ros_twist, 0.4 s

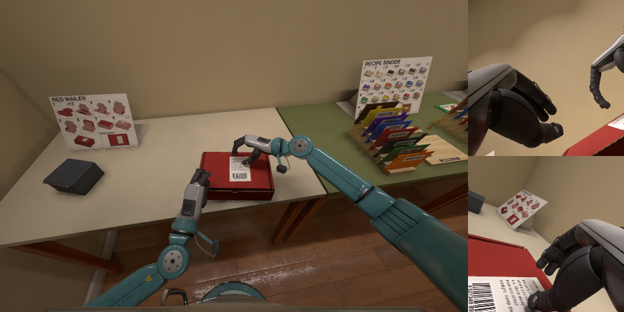R 546 -18 110, 6 57 -82, 57 66 49, 33, tips 8 17 125, 21 65 125, 4 65 125. L 429 85 133, 89 -18 -42, -43 0 -90, 14, tips 15 -33 125, 21 -61 125, 5 -61 125. Base. Head 0 48. Camera 139 0 566, 67 0 -74, 0 -100 0

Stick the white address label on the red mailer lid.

right_twist: {linear: {x: -0.007, y: 0.001, z: -0.035}, angular: {x: 0.00, y: 0.00, z: 0.00}}
right_gripper: {position: 0.022}
right_thumb: {thumb_x: 0.009, thumb_y: 0.016, thumb_z: -0.002}
right_index: {index_x: 0.000, index_y: 0.000, index_z: 0.000}
right_middle: {middle_x: 0.000, middle_y: 0.000, middle_z: 0.000}
left_twist: {linear: {x: 0.009, y: 0.202, z: 0.043}, angular: {x: 0.00, y: 0.00, z: 0.00}}
left_gripper: {position: 0.014}
left_thumb: {thumb_x: 0.000, thumb_y: 0.000, thumb_z: 0.000}
left_index: {index_x: 0.000, index_y: 0.000, index_z: 0.000}
left_middle: {middle_x: 0.000, middle_y: 0.000, middle_z: 0.000}
cmd_vel: {linear: {x: 0.000, y: 0.000}, angular: {z: 0.000}}
head: {pan: 0.00, tilt: 0.00}
